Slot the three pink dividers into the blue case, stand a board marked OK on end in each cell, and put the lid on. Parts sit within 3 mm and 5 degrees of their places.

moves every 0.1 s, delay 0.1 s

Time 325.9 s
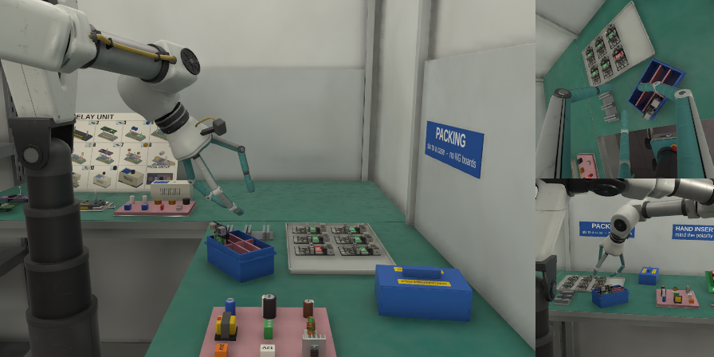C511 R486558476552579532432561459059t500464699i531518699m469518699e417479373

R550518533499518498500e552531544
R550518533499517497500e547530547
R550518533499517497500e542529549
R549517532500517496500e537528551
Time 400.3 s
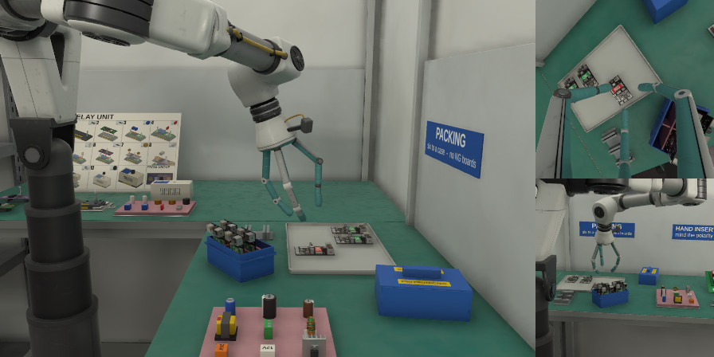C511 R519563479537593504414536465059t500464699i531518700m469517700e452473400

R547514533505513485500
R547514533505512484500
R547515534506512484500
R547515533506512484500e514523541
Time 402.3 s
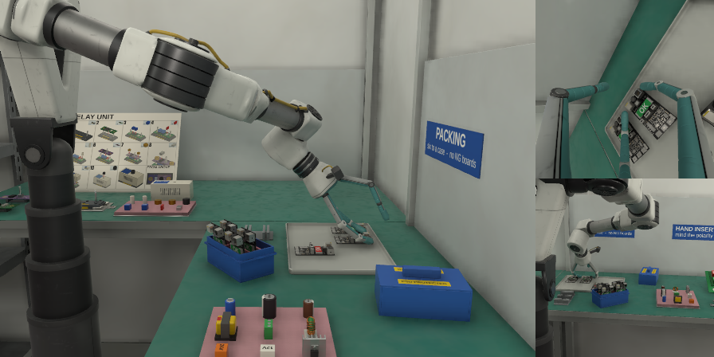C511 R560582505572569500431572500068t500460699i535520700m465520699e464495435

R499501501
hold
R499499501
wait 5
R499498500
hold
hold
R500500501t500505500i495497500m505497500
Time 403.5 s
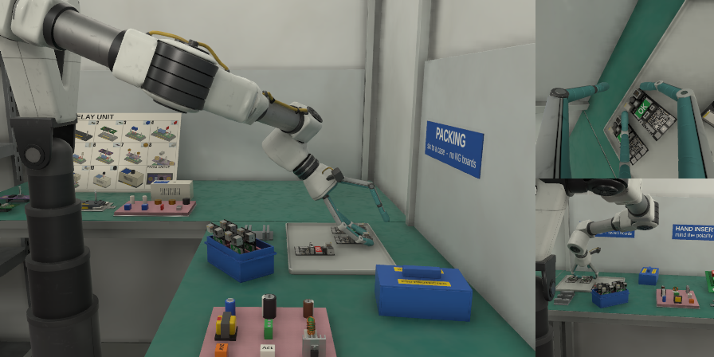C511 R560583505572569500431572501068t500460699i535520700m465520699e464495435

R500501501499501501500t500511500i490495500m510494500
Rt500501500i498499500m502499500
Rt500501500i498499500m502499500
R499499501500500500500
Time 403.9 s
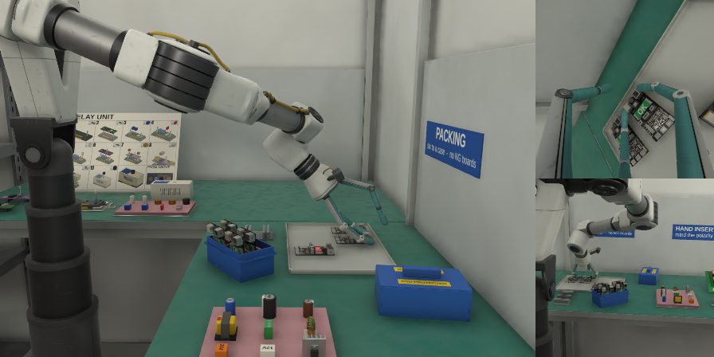C511 R560583504571570499430571501057t500465699i530517700m470517700e464496436

Rt500503500i497499500
hold
R499498501i498499499
R498495501m502499499
R497491501
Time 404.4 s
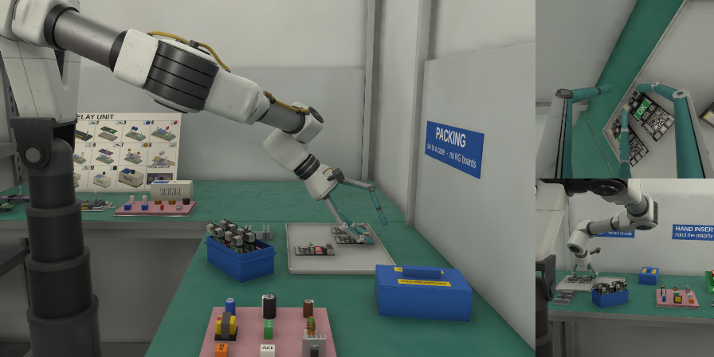C511 R560583504571570499430571501054t500467699i529516700m470517700e464496436

R494480501
R490469502
R487456501e503478484
R482450500500499500500e502473479
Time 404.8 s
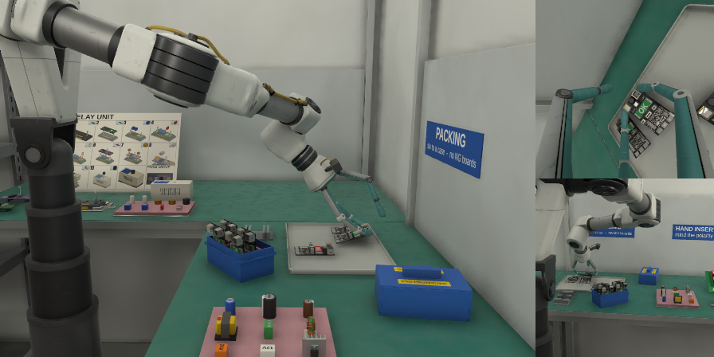C511 R558577505571570499430571501053t500467699i529516699m471516699e464493434

R476450497499497502500
R468456493497494505500
R459465488496491508500
R452473484495488511500
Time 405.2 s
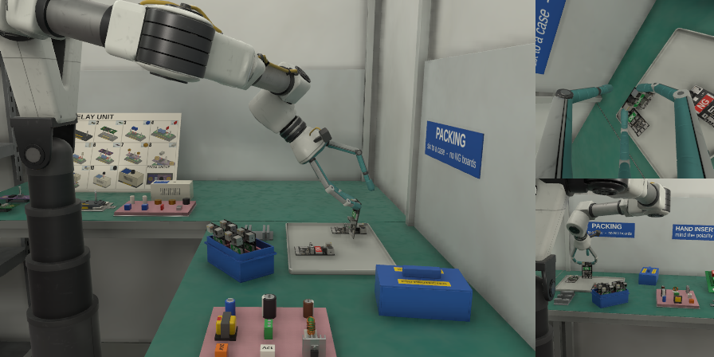C511 R550561503569572501428569497053t500467699i529516699m471516699e465484425

R447479481495486512500
R445481480496484512500e481477458
R445482480496484512500
R445482480497483512500
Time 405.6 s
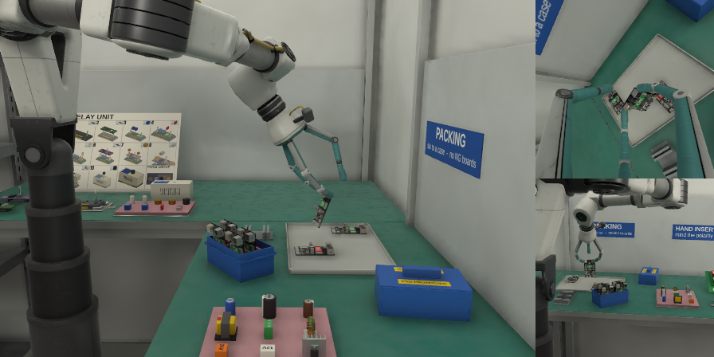C511 R532554497559580507422559481053t500467699i529516699m471516699e460476412

R444482480497483512500
R445482480498482511500
R445486481498482511500
R447491482499483510500e469490466
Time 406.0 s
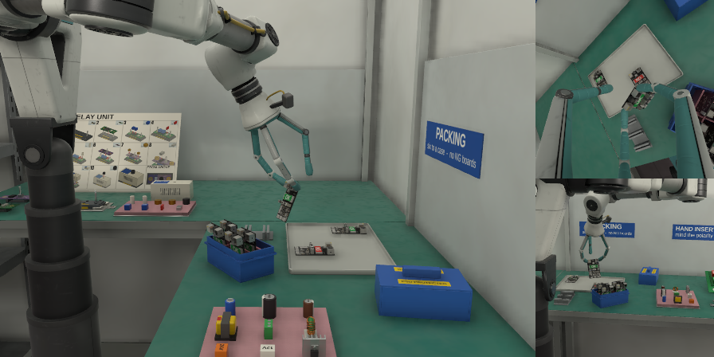C511 R512549490546588515421548463053t500467699i529516699m471516699e451470398

R454501485499485509500e472496471
R463509488500487507500e476500478
R476512493500491505500
R486510497500495503500
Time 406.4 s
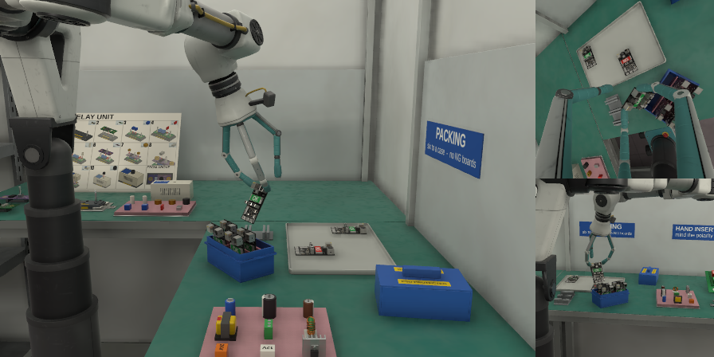C511 R496550485534592522424540449053t500467699i529516699m471516699e442468388

R494505500
hold
hold
hold
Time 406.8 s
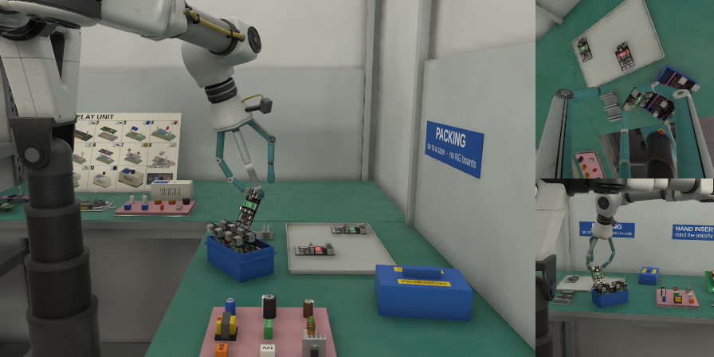C511 R494552484532592523425539446053t500467699i529516699m471516699e440469387

R499499501
hold
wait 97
R498504500
R497509498
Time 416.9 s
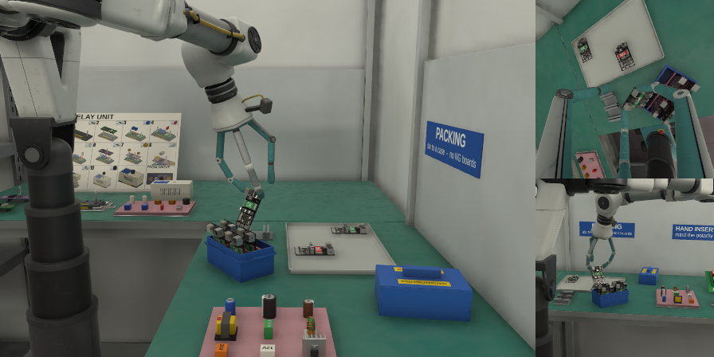C511 R494552484532592522425539446053t500467699i529516699m471516699e440469387

R495514497
R494516497500501500500
R493518497
R494518498
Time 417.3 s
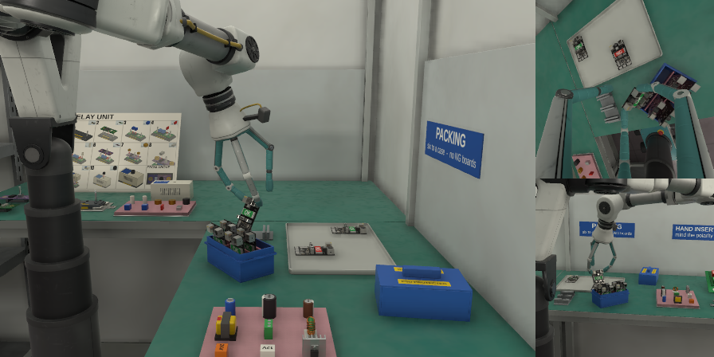C511 R493557483532592522425539447053t500467699i529516699m471516699e439471386

R495517498498500501500
R496516499497500504500
R496513499494500507500
R495510499493500510500
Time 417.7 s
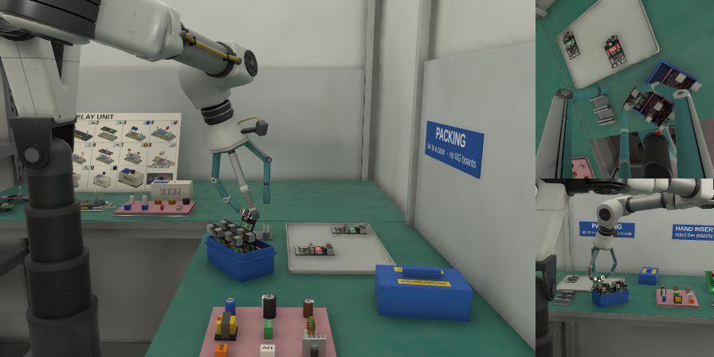C511 R491563482530593520424536446053t500467699i529516699m471516699e439473386

R493506497491500512500
R492503496491500512500
R492502496493500510500
R493503497495500507500
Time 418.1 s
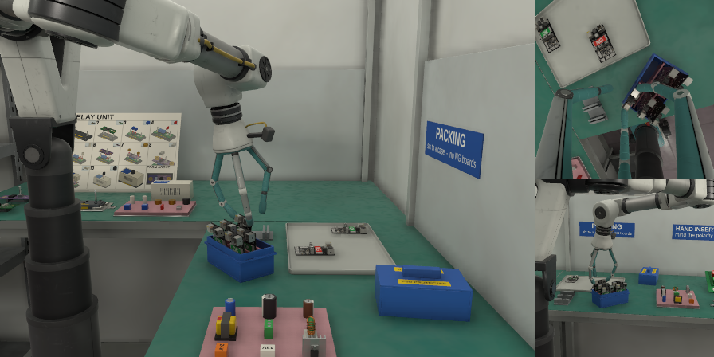C511 R489566480517598511420520444053t500467699i529516699m471516699e444473391

R495504498497500504500e504498504
R497504499498500502500m502500500
R499503501
R499501501
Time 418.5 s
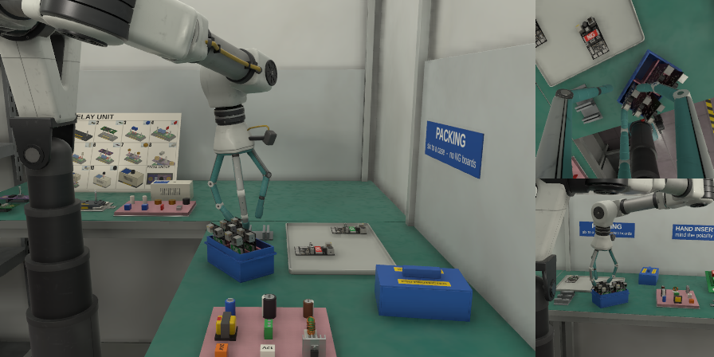C511 R487568479512599508419514443053t500467699i529516699m471516699e447473393

hold
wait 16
R499497501t500499500m501500500
R499492501t500498500i500501500m500501500
R499486501t500497500i502502500m499502500
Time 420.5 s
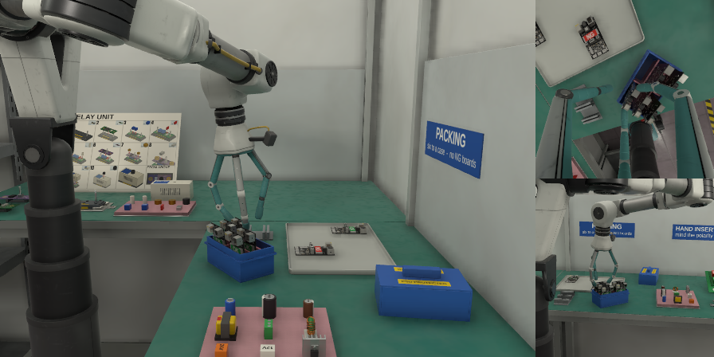C511 R487568478512599507419514443053t500467699i529516699m471516699e447473394

R499483501m499501500
R500482502m499501500
R504480505500501499500
R511478509500503497500
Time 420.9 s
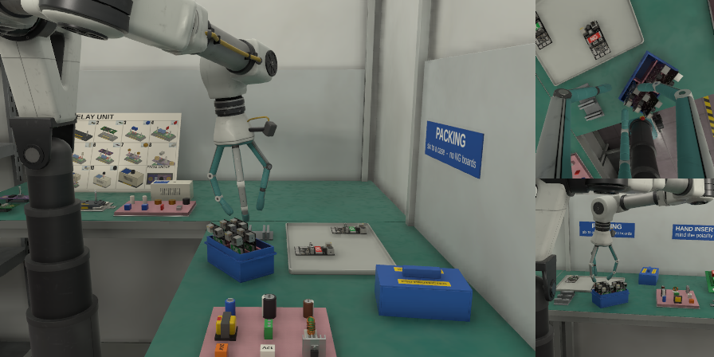C511 R487563479512599507419514443058t500465699i531517699m470518699e447471393

R523484517500507494500
R535494524500510491500
R544504530500512488500
R549510533501513486500
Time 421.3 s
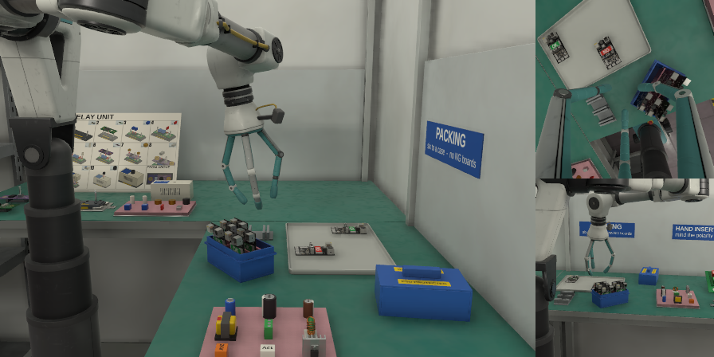C511 R496558484519598506416520450058t500465699i531517699m469518699e451469397

R550513534501514485500e524509535
R550514534502514485500e523511538
R550514534503514485500e521512539
R550514534504513485500
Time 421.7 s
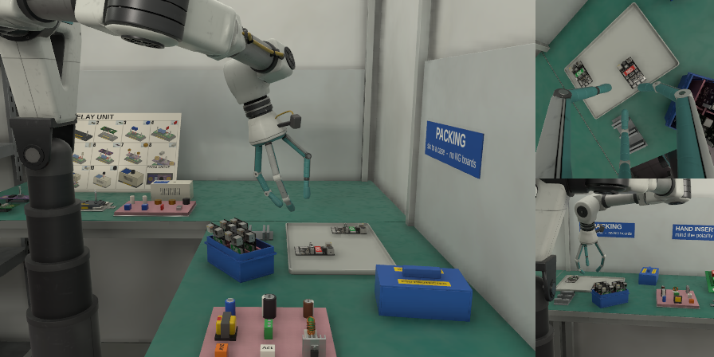C511 R515563495536593503413535464058t500465699i531517699m469518699e459472410

R550514534504513485500
R550514534504513484500
R549515534505512484500
R549515534506512484500
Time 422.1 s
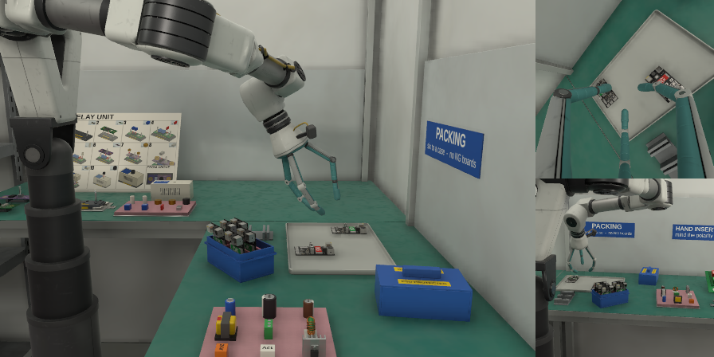C511 R531567505549587501415548478058t500465699i531517699m469518699e465478424

R549516533506511484500
R548516533506511484500
R543517529506510486500
R535517525506508488500e501519540
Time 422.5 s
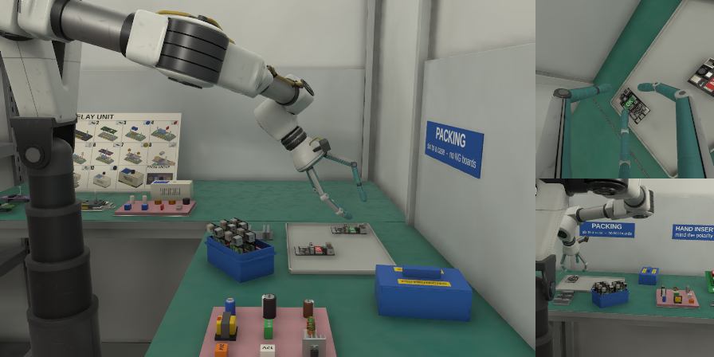C511 R549572516564577499423564493058t500465699i531517699m469518699e468486440

R523514516504505492500
R512511509502503495500
hold
hold
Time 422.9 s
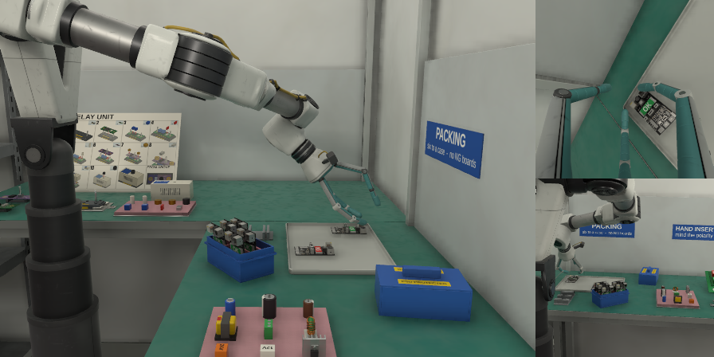C511 R560577523572570497430572502058t500465699i531517699m469518699e468491451

hold
R500503500t500497500i503502500m497501500
R500507500500500499500t500495500i504503500m496502500
R500511500
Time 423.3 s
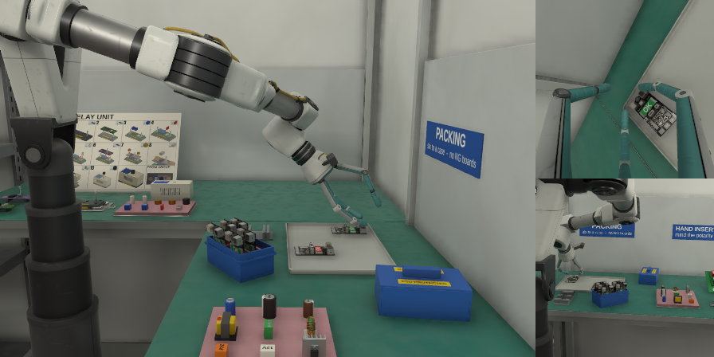C511 R560578523572569497431572503062t500463699i532519699m468519699e468492452

R499512500
R500510500
R499507501
R499503501
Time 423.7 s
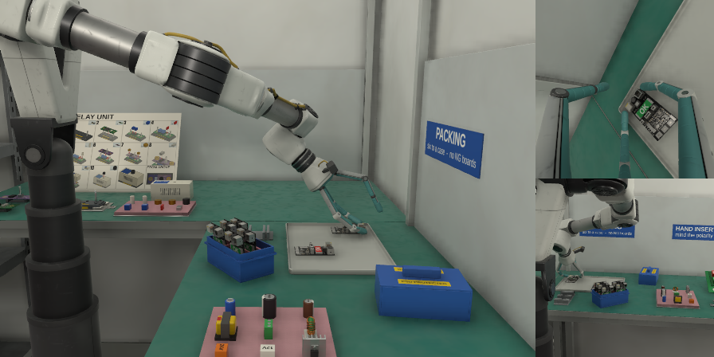C511 R560582523573569497431573503067t500460699i535520699m466519699e468494453

hold
Rm497502500
Rm497503501
Rm496503501
Rt500503500i498499500m501500501
R499500501t500508500i493496500m507497500
R499501502t500511500i490494500m504498500
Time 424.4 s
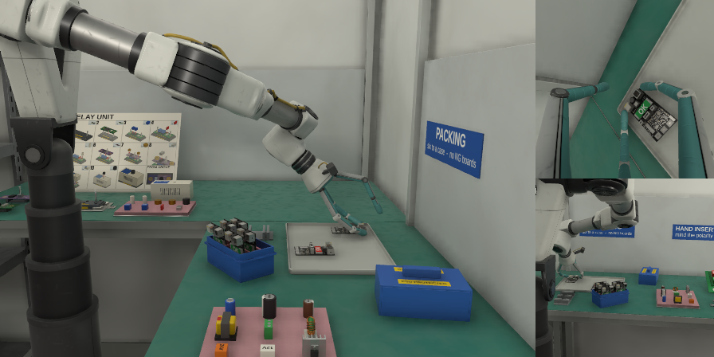C511 R560583522573569497431573503066t500460699i534520699m467518699e467495453

Rt500505500i496498500m505498500
Ri499500500m501500500
R499499501i499500500m503500500
hold
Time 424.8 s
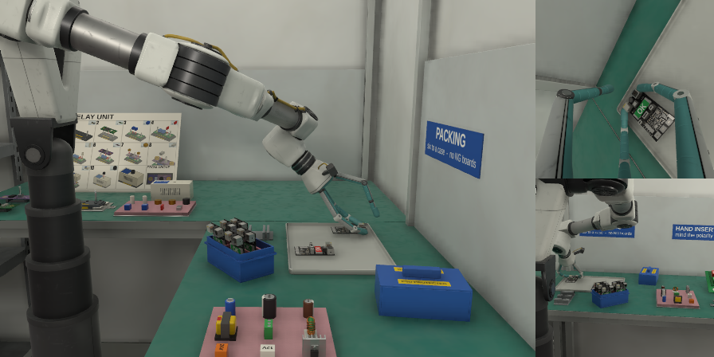C511 R560584523573569497431573503052t500469699i529516700m471516700e467495454

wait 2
R498496500
R497491500
R494480501
R491468501
R487456501500500501500
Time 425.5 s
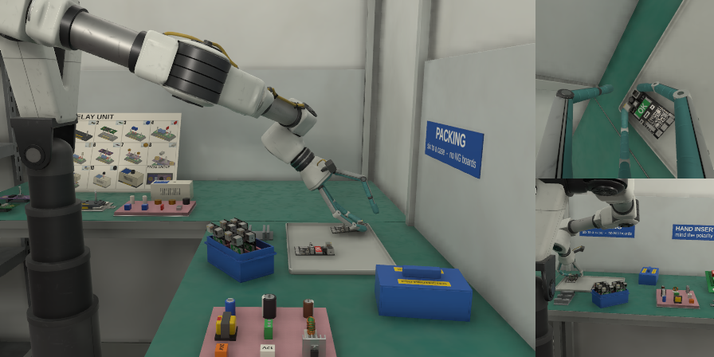C511 R559580523573569497431573503053t500469699i530516700m471516700e468494453

R483449499500499501500
R478450492499497503500
R473456484497495505500e501470464
R469465472496492507500e497470455
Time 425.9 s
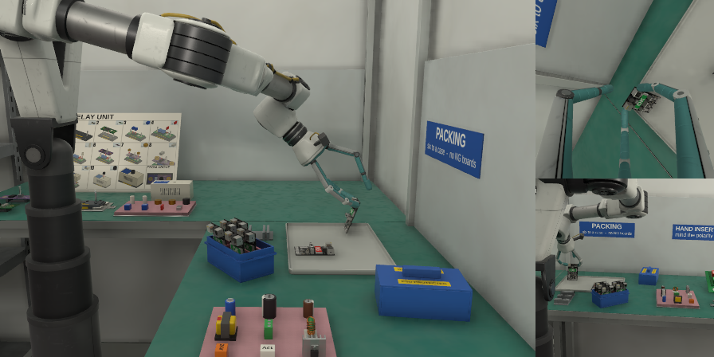C511 R553564521571570499430571501053t500469699i530516700m471516700e469486445

R465473464496489509500
R462479458496487511500
R460481456496486511500
R460481456496486511500
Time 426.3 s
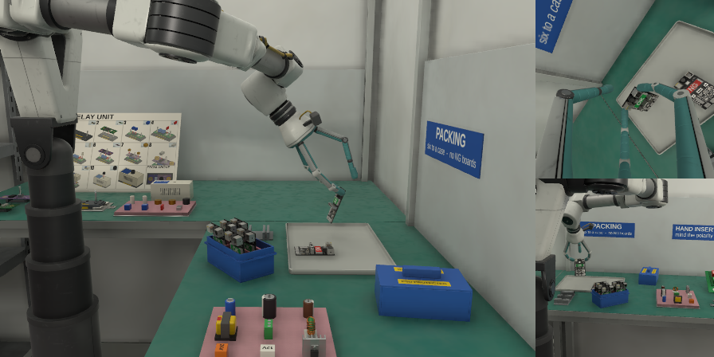C511 R541556509564577504424564489053t500469699i530516700m471516700e467477428

R459482457496485511500
R460481457497485511500
R460482457497485510500e466481446
R460482456498485510500e462483448
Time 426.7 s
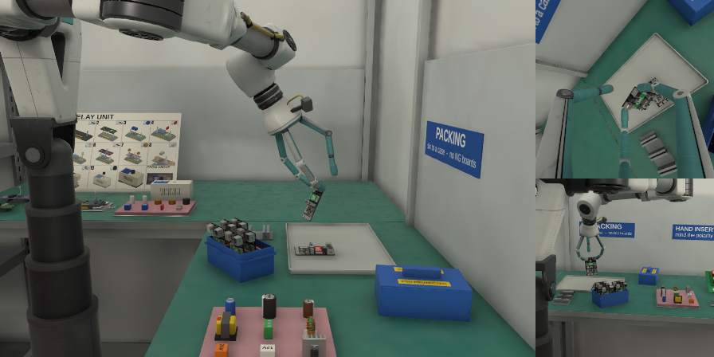C511 R527550494553584511420553472053t500469699i530516700m471516700e459470408

R460484457499484509500e459484451
R461489458499484509500e456492453
R462498461500484509500e457496459
R467509467500486508500e462503467
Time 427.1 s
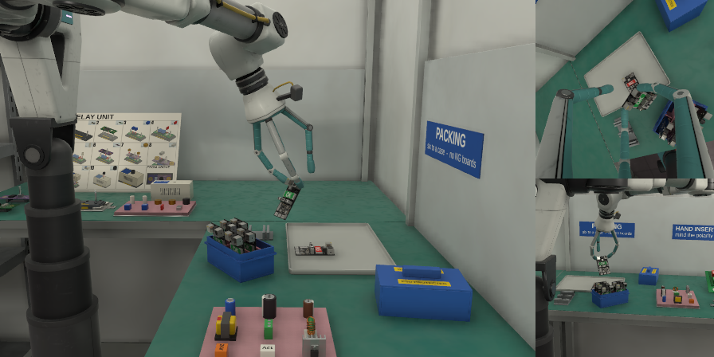C511 R513546480541589518422545457053t500469699i530516700m471516700e445464391

R473517475500488506500
R482517485500492504500
R490513493
R496506498
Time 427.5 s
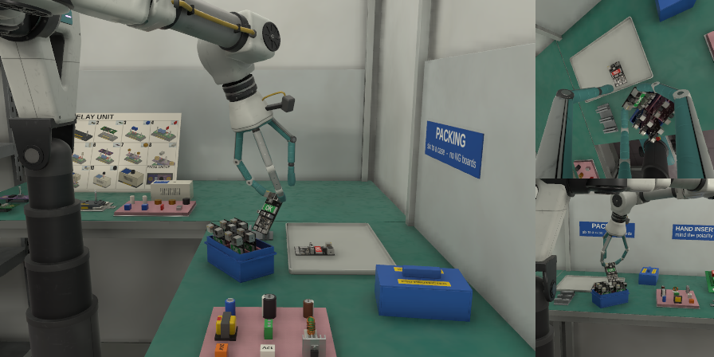C511 R504551471532592523425540447053t500469699i530516700m471516700e435466382

hold
hold
R499499501
hold
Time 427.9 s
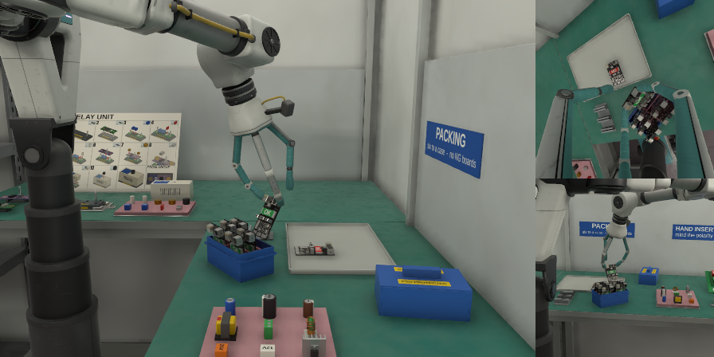C511 R504552471532592523425539446053t500469699i530516700m471516700e434467381

hold
hold
hold
hold
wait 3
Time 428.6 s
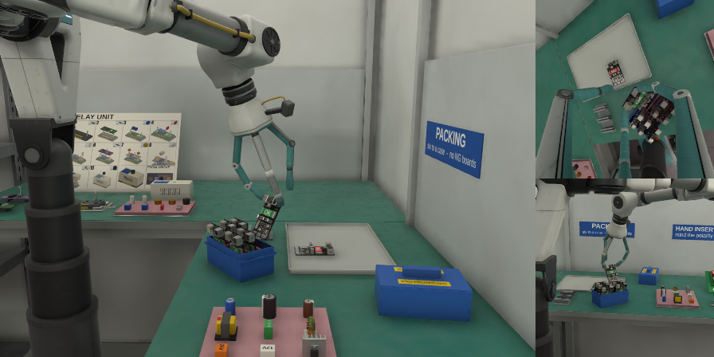C511 R504552471532592523425539446053t500469699i530516700m471516700e434467381

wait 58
R498504501
R498510501501499501500
R496516500
R495517499
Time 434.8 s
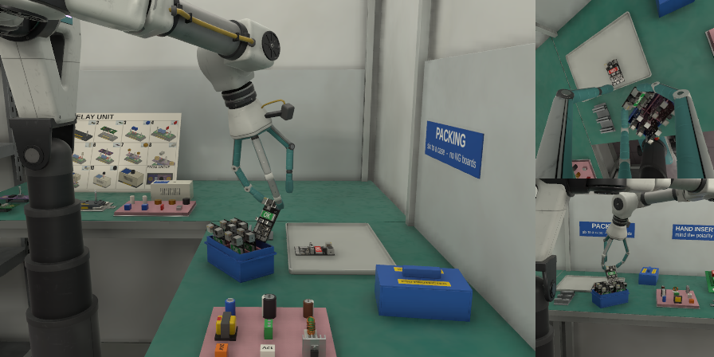C511 R504555471531592524425539446053t500469699i530516700m471516700e434467381

R492515497
R491511495
R492511495499500500500
R494513497498500502500
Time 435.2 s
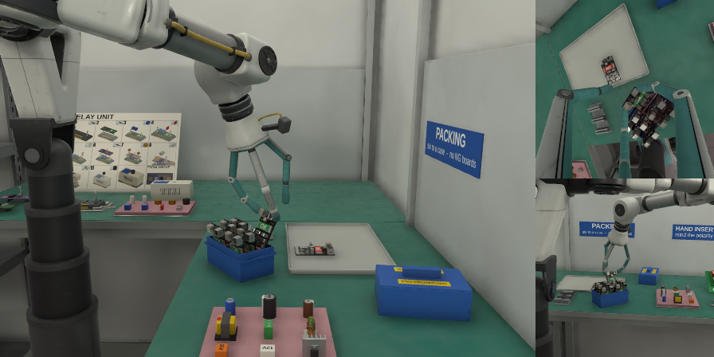C511 R501560469531592524425539446053t500469699i530516700m471516700e433469381

R496514500496500506500
R497512500493500510500
R495508498491500513500
R493504497490500513500
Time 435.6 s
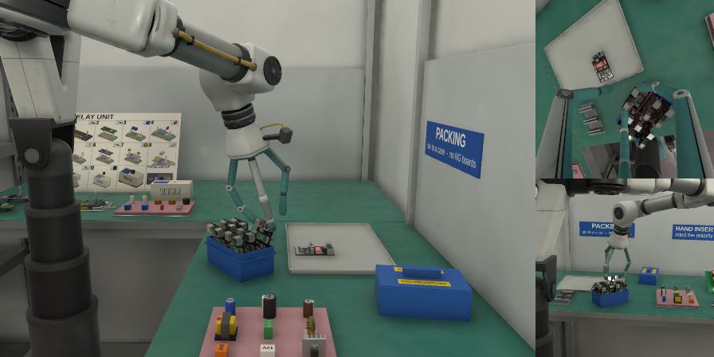C511 R500564468525594521423533445053t500469699i530516700m471516700e435471382

R492503496491500511500
R492503497493500508500
R494504498496500505500
R497504499
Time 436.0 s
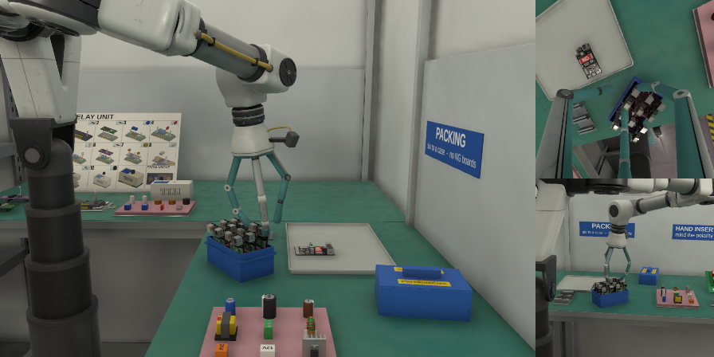C511 R497567466512599510420515442053t500469699i530516700m472516700e441470387

hold
R499501501
hold
hold
hold
